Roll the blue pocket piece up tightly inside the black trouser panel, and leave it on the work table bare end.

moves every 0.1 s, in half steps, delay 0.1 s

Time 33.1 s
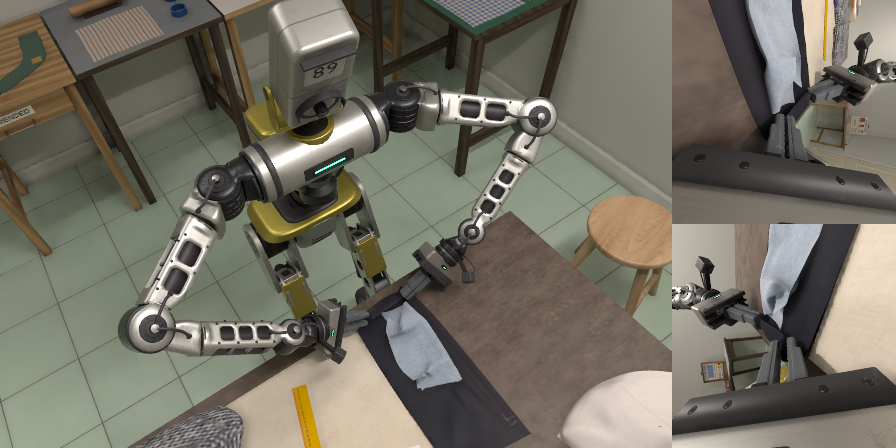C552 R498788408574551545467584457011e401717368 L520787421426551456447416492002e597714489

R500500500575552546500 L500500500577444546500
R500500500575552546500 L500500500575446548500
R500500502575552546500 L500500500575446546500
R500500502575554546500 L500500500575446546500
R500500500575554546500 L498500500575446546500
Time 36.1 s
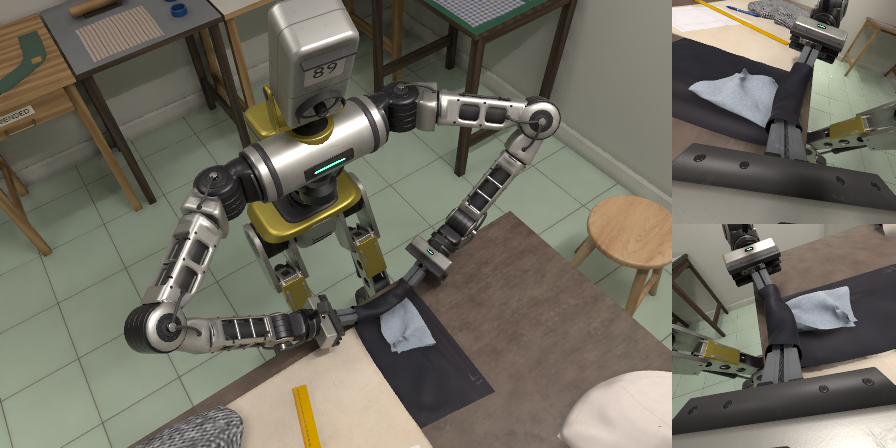C552 R496788410582544538542501409003e408712365 L519787423431543442435499576002e597711484

hold
R500500500500500500507
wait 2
R500500500500500500497
hold
R500500500500500500507
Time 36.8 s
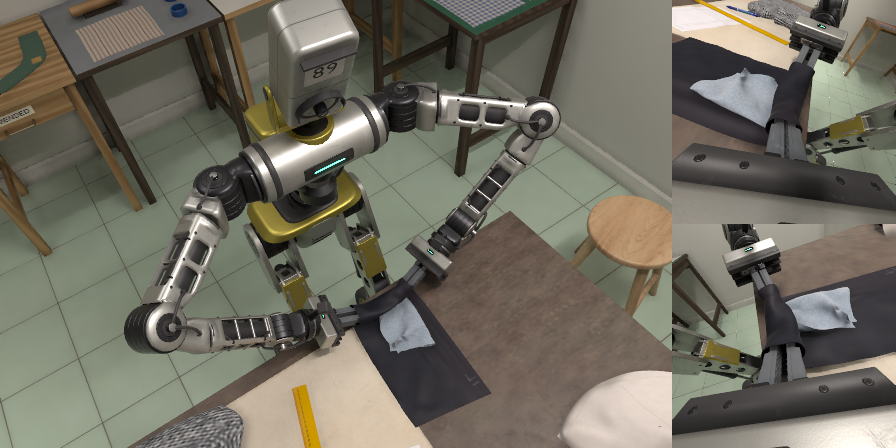C552 R496788410582544538542501409003e408712365 L519787423431543442435499576002e597711484

hold
hold
R500500500500500500497
hold
R498500498498498498506
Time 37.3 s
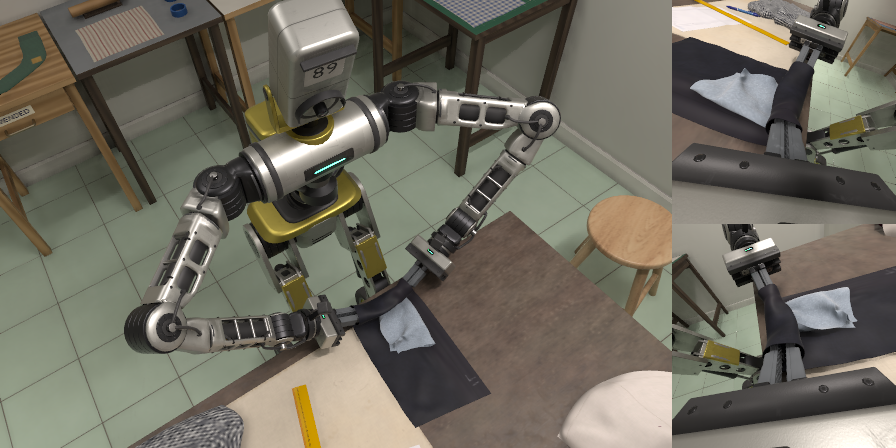C552 R496788410582544538542501409004e408712365 L519787423431543442435499576002e597711484

R493498495485492493500
R486494492467484485500
R473486486452474478500e456488514
R462480480440466472500e439484523
R460476479431460467500e436482527
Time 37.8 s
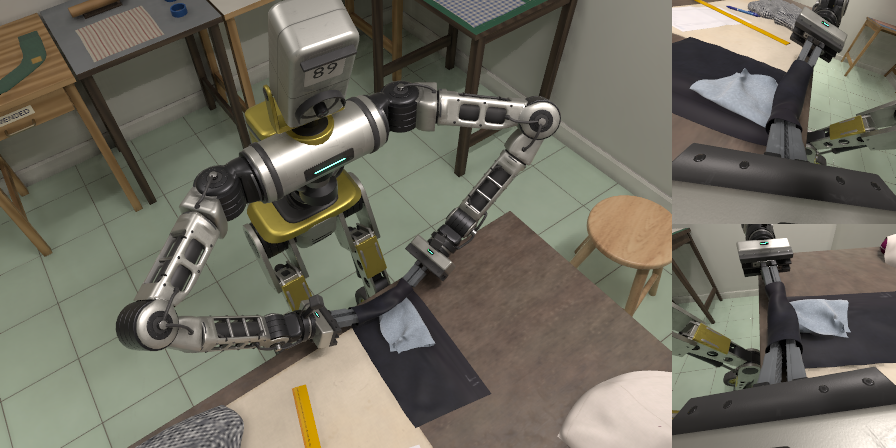C552 R491785407582544538555463425009e398709368 L519787423431543442435499576002e597711484

R464478482423452463500e444486528
R476482488416448460500
R486482492413446456500 L500502500500500498500
R493482495413446454500e469510520 Le499504504
R495484497413446454503e460526529
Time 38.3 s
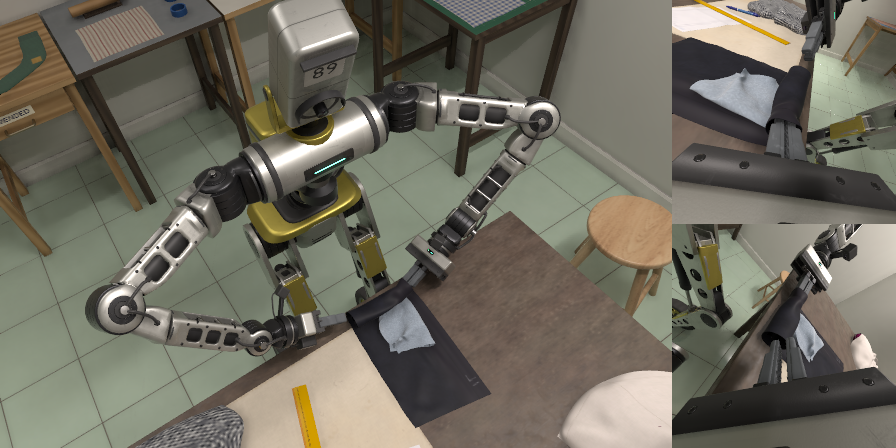C552 R485779403580543542545411507009e387708374 L519787423431543442435499576002e597711485

R495492497413448454500e464528526
R498496498413448454500
R500496498413448454500
R502496498413448454504
R502498498415446454500
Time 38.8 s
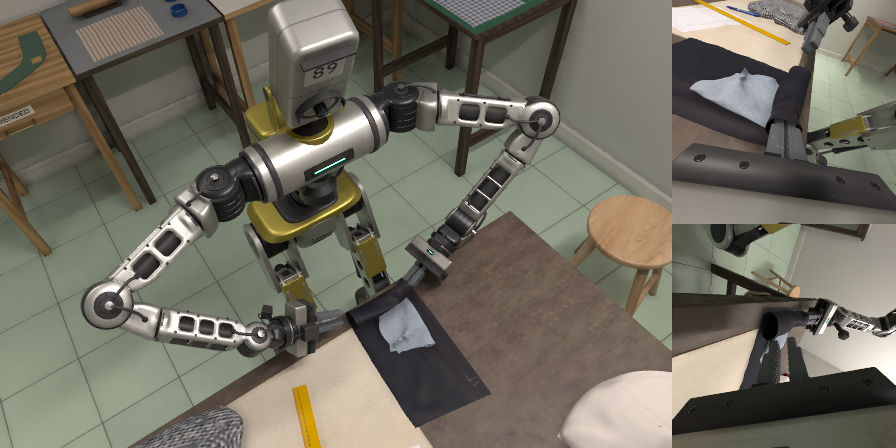C552 R484777403577545545485445582016e381713379 L519787423431543442435499576002e597711485

R502498498415446452500
R502500498415446452500
R502500498415446452505
R502498498417446451500
R500500500417444451510
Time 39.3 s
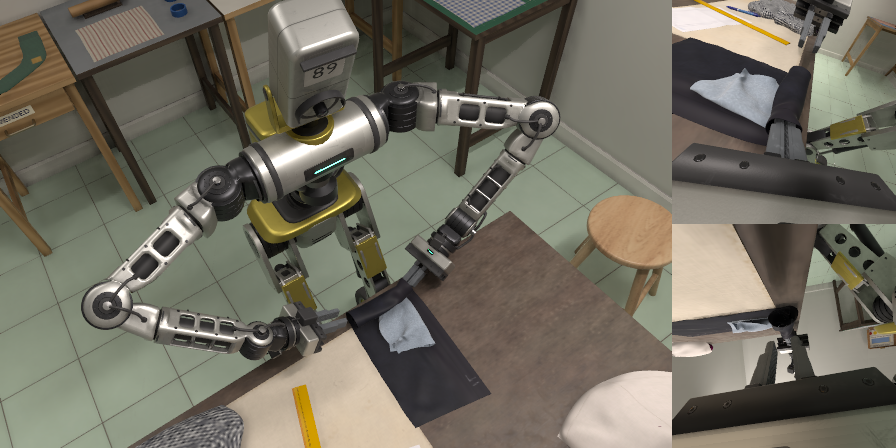C552 R485777402575548546436533569021e380716380 L519787423431543442435499576002e597711485

R502500500416446449500
R502500502418448449510
R503502504418448449500
R505502503418446449511
R507502503418446449500e502508500
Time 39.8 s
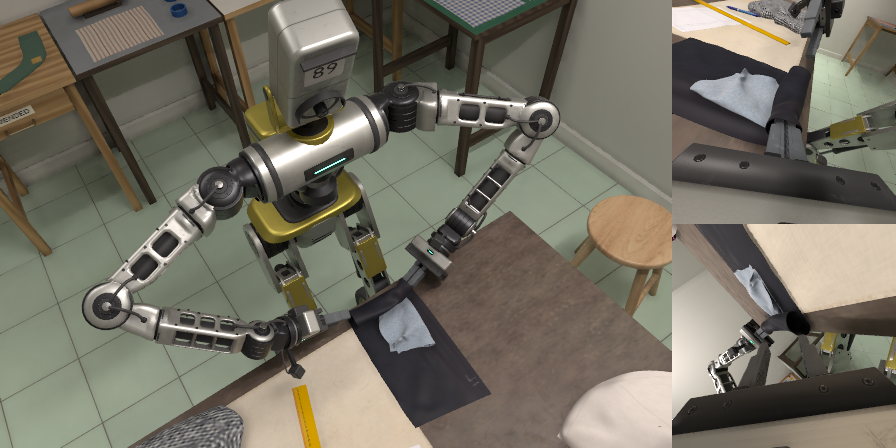C552 R485777402574549546448585494051e380719381 L519787423431543442435499576002e597711485

R509504505418448449510
R509506507417448451500
R509506507417446451511
R511506506418446449500
R513512506420446451500
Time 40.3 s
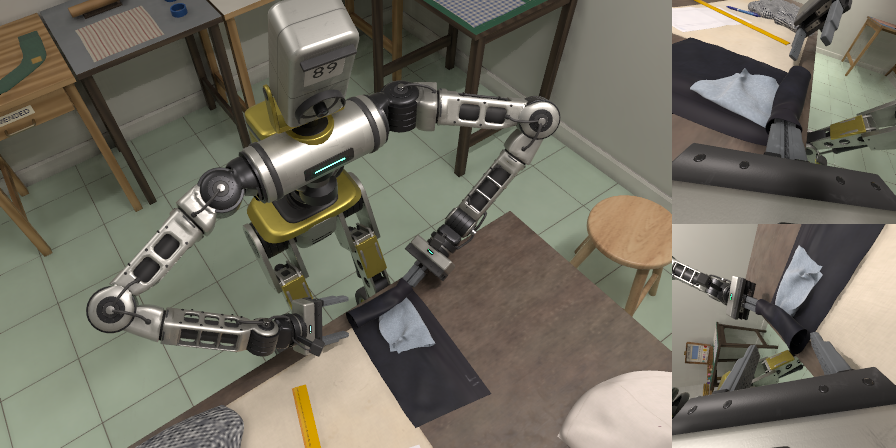C552 R488778404574550545510558419072e381723381 L519787423431543442435499576002e597711485

R518530509425450454500e519526493
R522546512434456461500
R520544513459474477500
R516534509486492492480
R507518507
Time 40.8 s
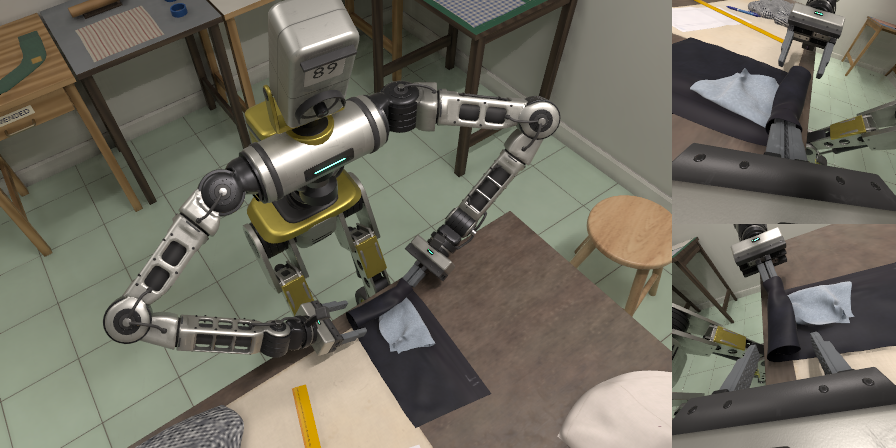C552 R493788407574550545552500415071e387731380 L519787423431543442435499576002e597711485

R501506504500500500461
R498500502
R498500502500500500490
R498500502500500500490
R498500500500502500490
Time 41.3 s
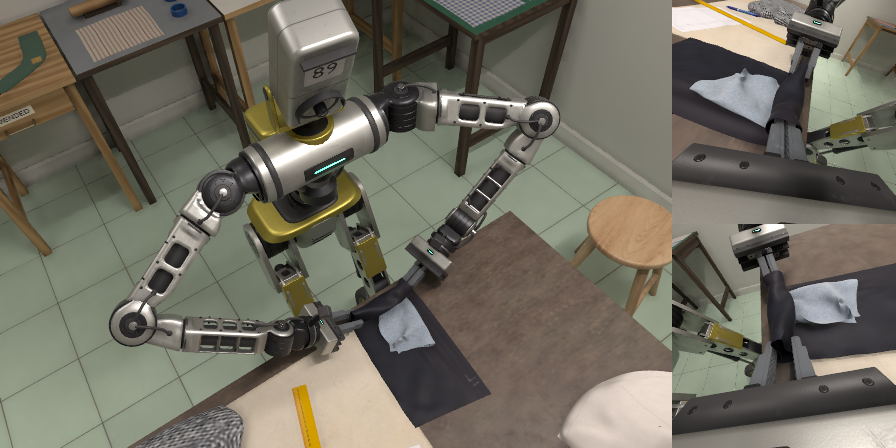C552 R493789408574550545552499415022e387731380 L519787423431543442435499576002e597711485

R500500500
hold
hold
R500500500500498500494
R500500500500498500494
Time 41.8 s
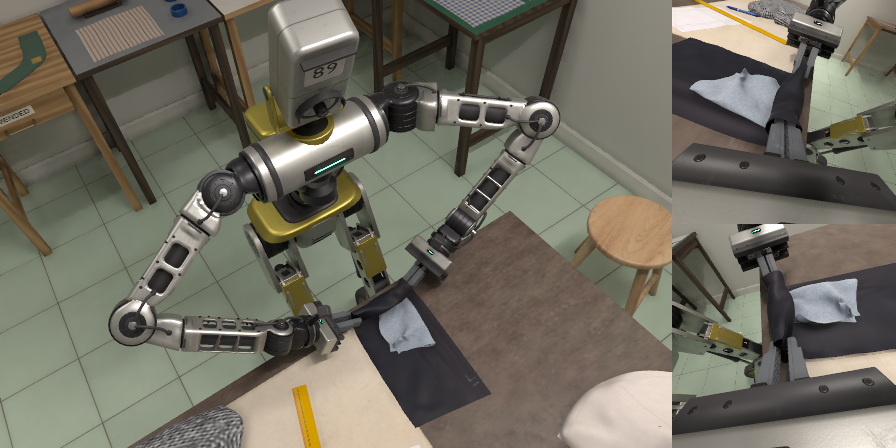C552 R493789408574550545552499415008e387731380 L519787423431543442435499576002e597711485

hold
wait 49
L500502500500500500507
hold
L500500500
L500498500500502498500
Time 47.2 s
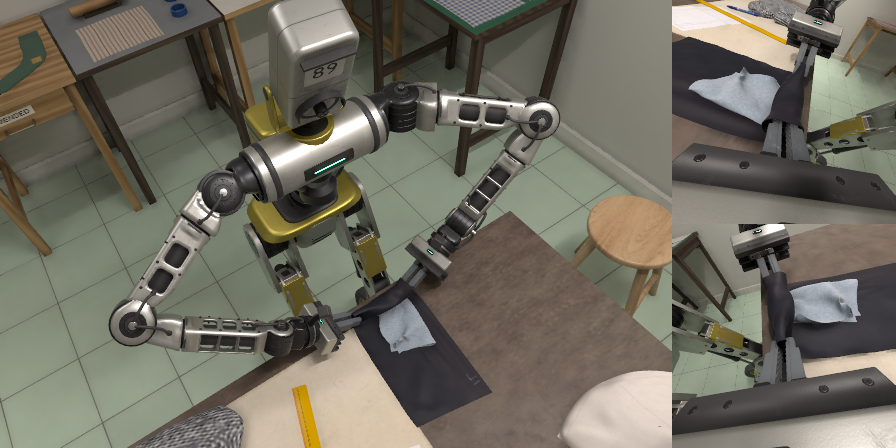C552 R493789408574550545552500415008e387731380 L519788424431543442435499576008e597712485

L505498503493506493500
L509496507481512483500
L518490513467522471500
L528482522455530461500
L535480524446536455500
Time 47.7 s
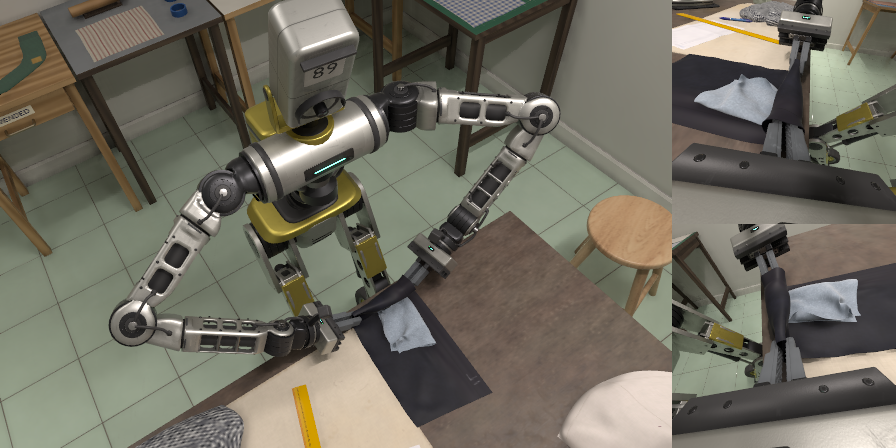C552 R493789408574550545552499415008e387731380 L522786426431544442447524581008e597709493

L535480524436544448500
L528482520436548448500
L516486509441544453500
L507488505446540459500
L505488503448538460500e497500517
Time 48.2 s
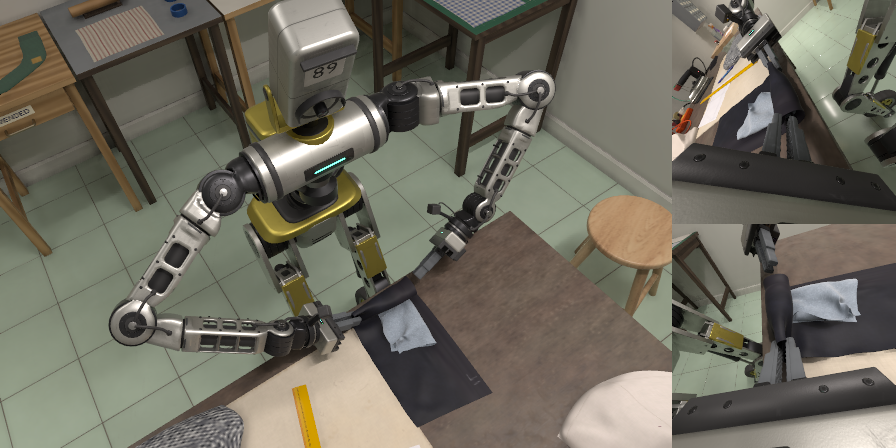C552 R493789408574550545552500415008e387731380 L529781431428544446508582556009e597707505

Re500502502 L503488504448538460500e495510527
L502488502447538462500e493518532
L502490502440542458505e492522534
L502494500430548449500e494520521
L502496500423552444500
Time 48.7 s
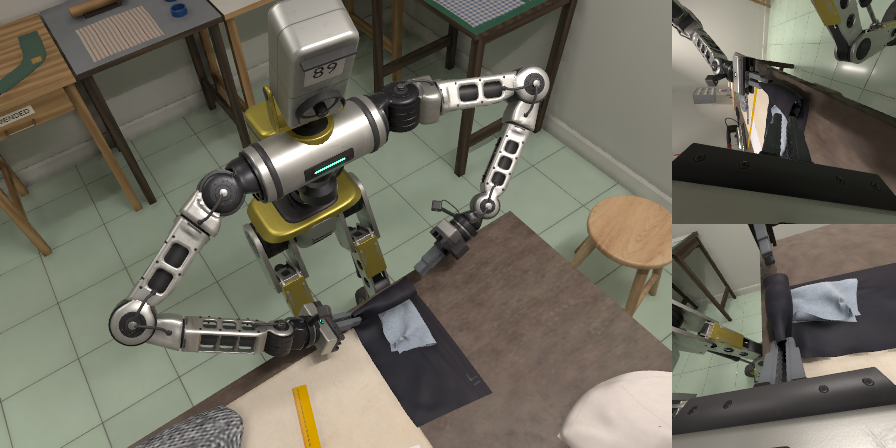C552 R493789408574550545552499415008e387732380 L530778431426544449551586501014e595711512

L502498498421554443500
L502498498419554445500
L502498498419554445500
L502498498419556445504
L502498498420558447500
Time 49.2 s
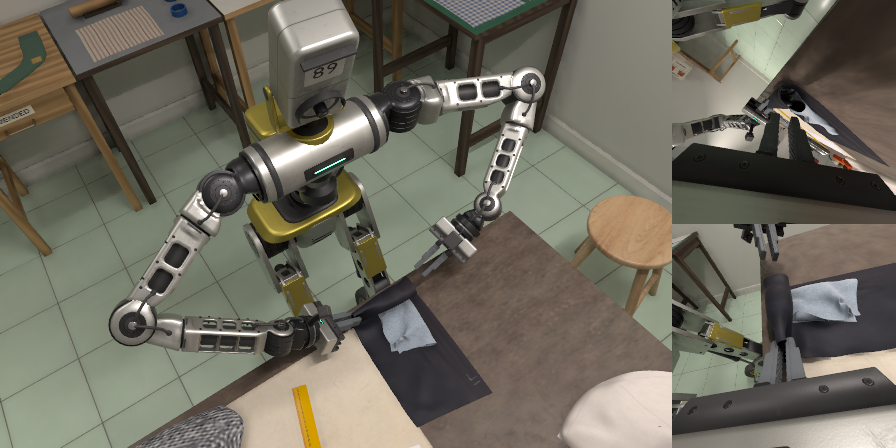C552 R493789408574550545552499415007e387732380 L530777431425547453561521424014e595714513

L501498496418556449500
L500498498418556449500
L500500498418556447512
L500500498418556449500
L496502499419554451511
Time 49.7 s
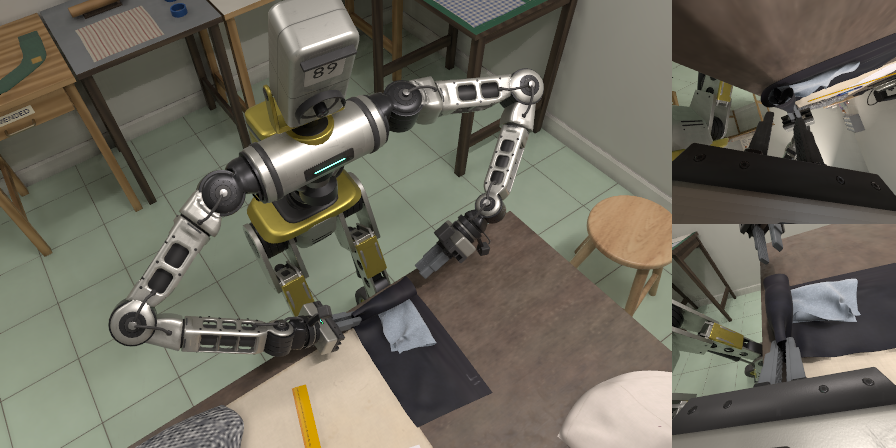C552 R493789408574550545552499415007e387732380 L531777430425549456504436423030e594716514

L493502497417554451500
L491502495417554451510e499508496
L489504494419554451500e501508492
L488506492418554449511e501510492
L486506492417554451500e499514494
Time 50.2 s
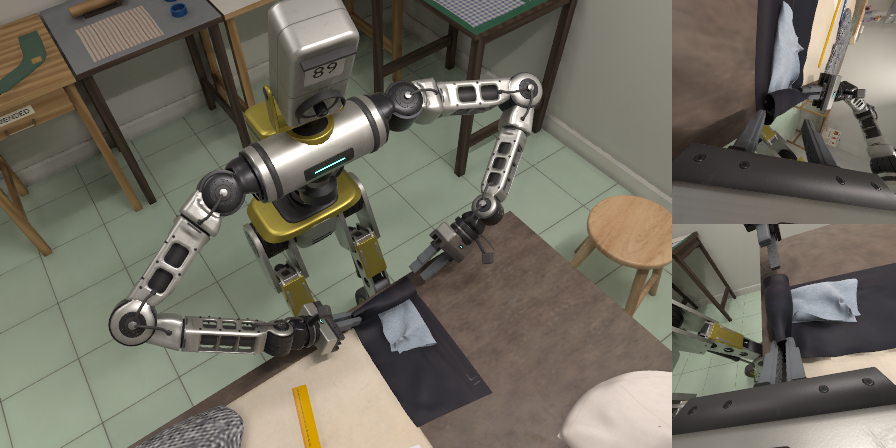C552 R493789408574550545552500415008e387732380 L528778429425550456440421511062e594719513

L485506493417554451510
L486508490418554449500
L484520489423552452500
L477538486428548458500
L478546488446536469500
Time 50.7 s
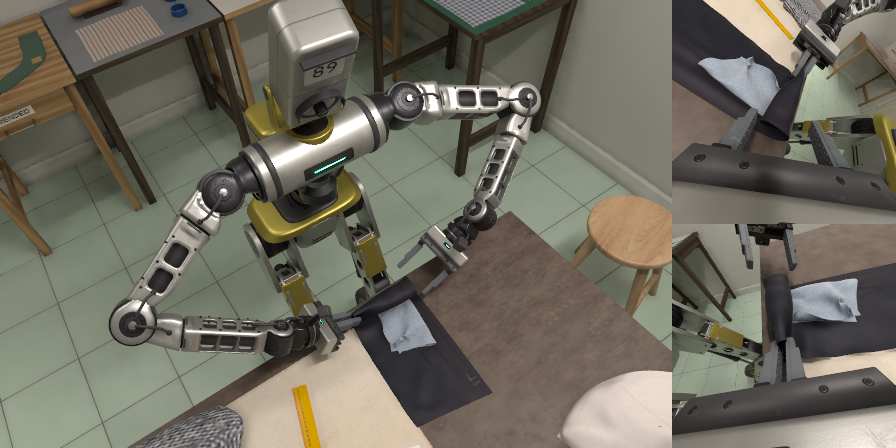C552 R493789408574550545552499415008e387732380 L524782426426550456440480577072e593726509

L482540489475516484500
L488526492495504495480
L494512499
L498504502500498500461
hold
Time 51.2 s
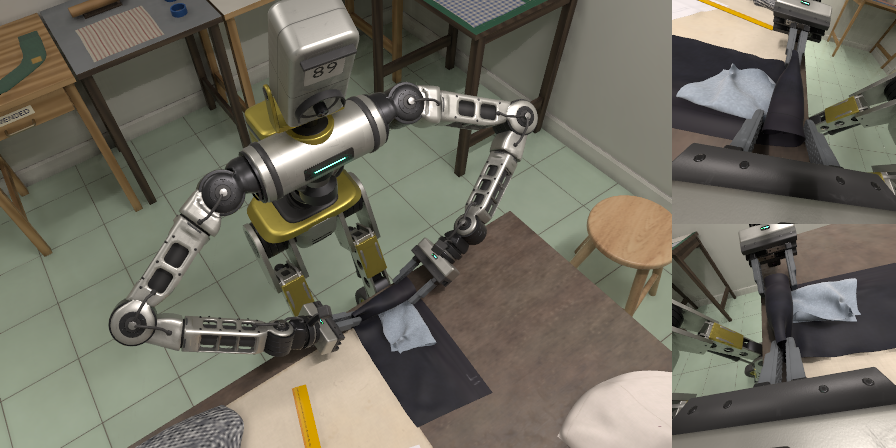C552 R493789408574550545552499415008e387731380 L520789424426550455449500586038e592731506

L500500502500500500490
L498500502500500500490
L498500502500500500490
hold
hold
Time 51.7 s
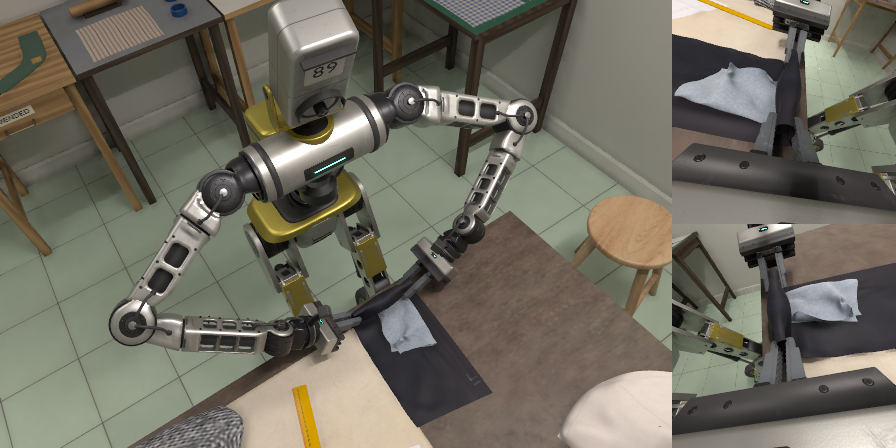C552 R493789408574550545552499415008e387731380 L520789425426550455448501586011e592731506

hold
L500500500500500500494
L500500500500500500494
hold
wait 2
L500500500502500500490
